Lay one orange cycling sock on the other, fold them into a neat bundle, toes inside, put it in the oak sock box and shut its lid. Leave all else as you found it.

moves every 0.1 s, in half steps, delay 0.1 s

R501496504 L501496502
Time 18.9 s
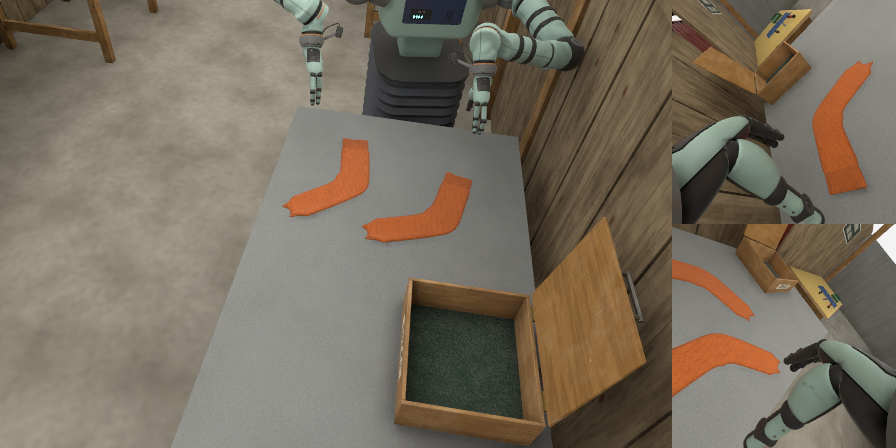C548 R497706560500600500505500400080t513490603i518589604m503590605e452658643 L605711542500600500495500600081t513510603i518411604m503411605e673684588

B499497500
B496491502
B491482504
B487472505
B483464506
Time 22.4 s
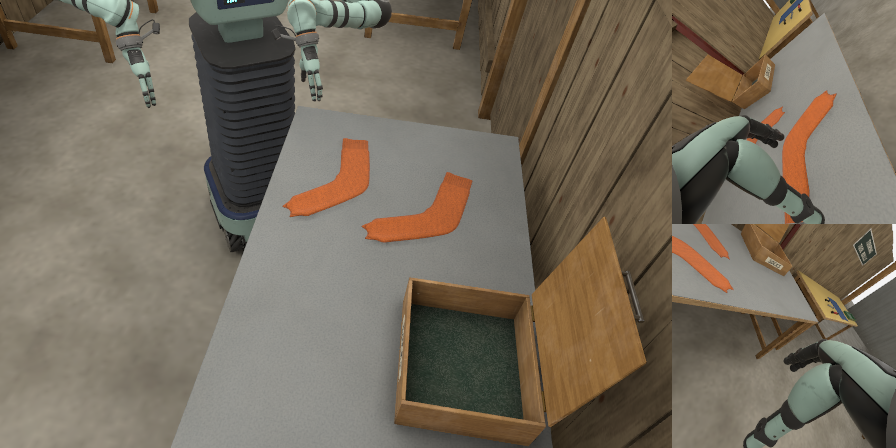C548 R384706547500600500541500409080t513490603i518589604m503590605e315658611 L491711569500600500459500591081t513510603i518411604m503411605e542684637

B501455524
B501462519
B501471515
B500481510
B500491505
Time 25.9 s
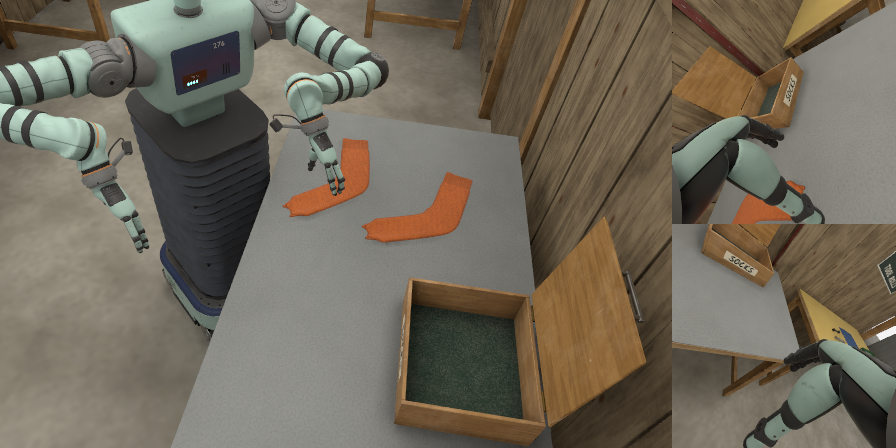C548 R407706427500600500563500422080t513490603i518589604m503590605e321658467 L504711476500600500437500578081t513510603i518411604m503411605e533684554

hold
hold
hold
hold
hold
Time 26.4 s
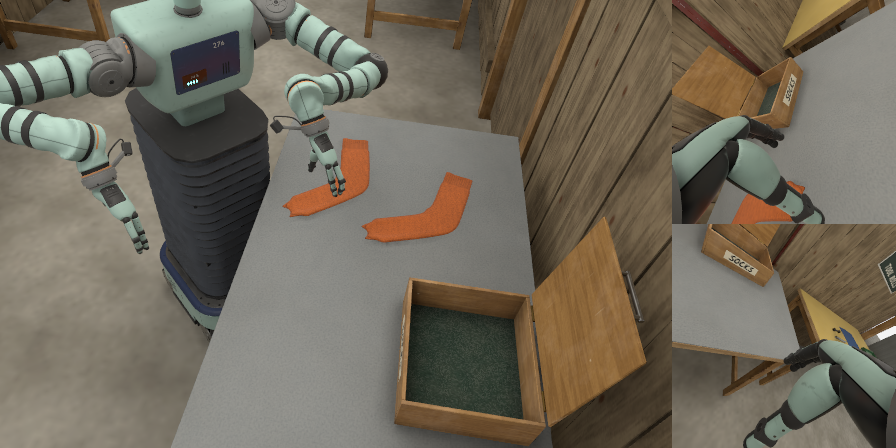C548 R408707426500600500563500422080t513490603i518589604m503590605e321658467 L505711475500600501437500578081t513510603i518411604m503411605e532684553

hold
R500498502 L501500502
R500508500e504498499 L502508500e504500499
R500522502e504512499 L502522500e511504497
R501534504e503538497 L501536502e514516493
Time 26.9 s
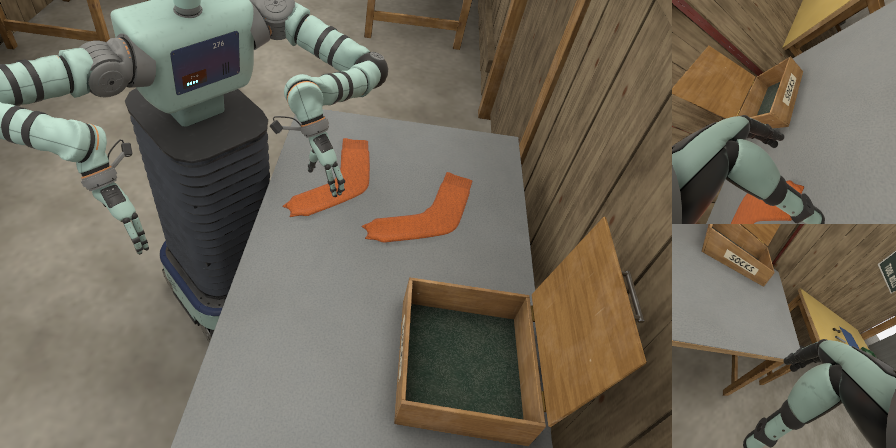C548 R407708426500600500563500422080t513490603i518589604m503590605e322657467 L505713476500600500437500578081t513510603i518411604m503411605e533684553

R501544502502500500500e501552494 L500544502502500500500e515524491
R500546502e502556492 L500546502e515526491
R500540502e501556494 L501540502e515526491
R501538504e501560494 L500538502e515528491
R499534504e501560494 L499534504e515526491
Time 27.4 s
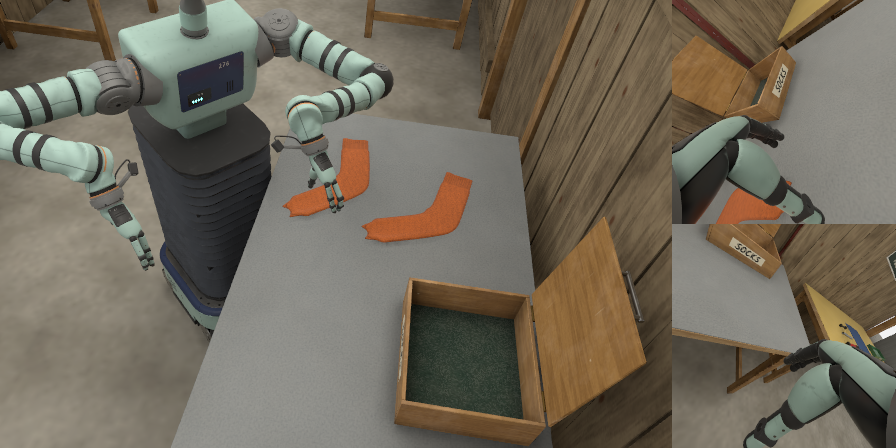C548 R408721426500600501563501422080t513490603i518589604m503590605e322671466 L505726475500600501437499578081t513510603i518411604m503411605e537691551

R499532504e501556494 L499532504500500502500e515526491
R499534504e501556494 L500534502e515526489
R500534502e503558495 L501536502e514526487
R500532502e503558495 L501534502e514524487
R499532504e503556495 L501530502e514522487
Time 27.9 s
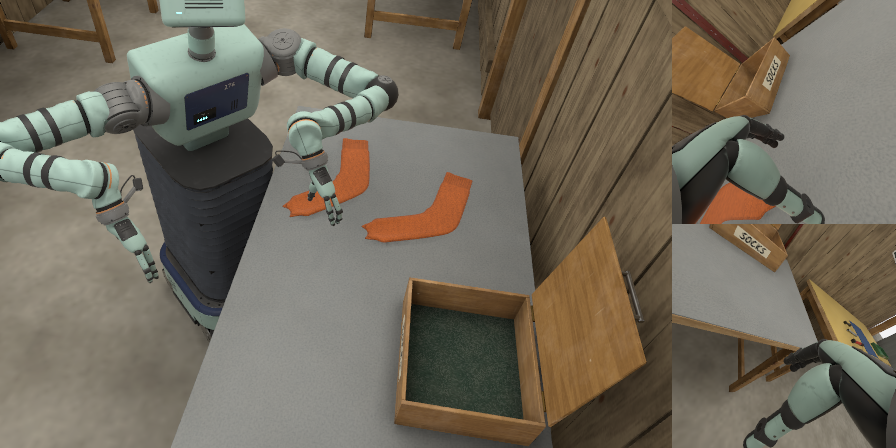C548 R408732426500600501563501422080t513490603i518589604m503590605e321689465 L505737475499600501437498577081t513510603i518411604m503411605e541698549

R499532506e503556497 L499530504e514518485
R499526506e503558495 L499526506e514512485
R499514504498500500500e503552495 L497514505499500498500e512502486
R499500504 L499498504e504488493
L499492504e502488500
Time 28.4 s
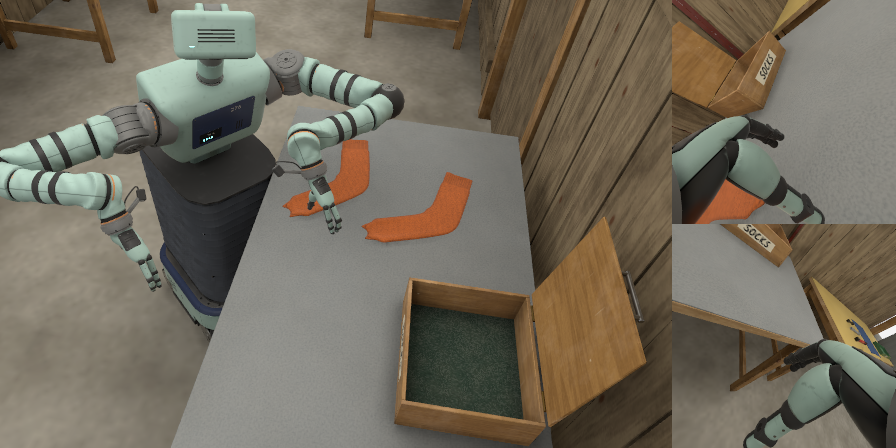C548 R407740426500600501563500422080t513490603i518589604m503590605e321706464 L505745476500600500437500577081t513510603i518411604m503411605e545701545

hold
R499498504
hold
R503500503
R516500512512502495500 L509498506500502500500
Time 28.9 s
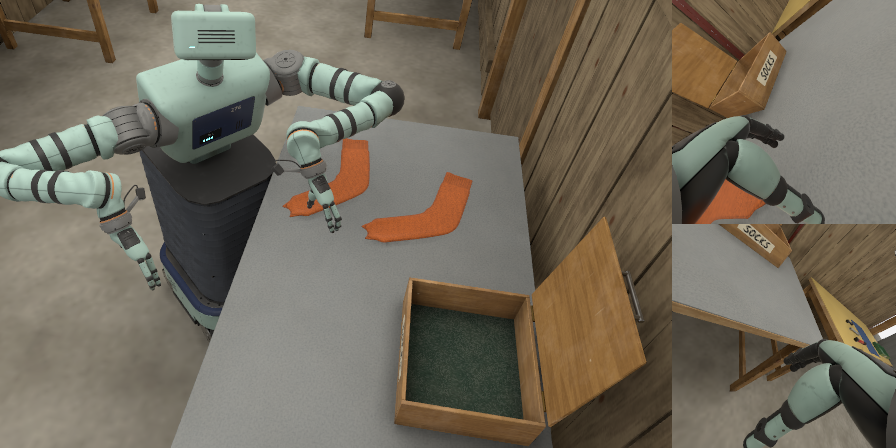C548 R407739426500600500563500422080t513490603i518589604m503590605e321706464 L504744476500600500437500577081t513510603i518411604m503411605e545699545

R531500524528508488500 L519496515500504500500
R547498536541512483500 L530494522498508500500
R557494543550516480500 L539492524498510500500
R558484541555520479500 L543492527500510500500
R555470536557524479500 L545492528500510500500
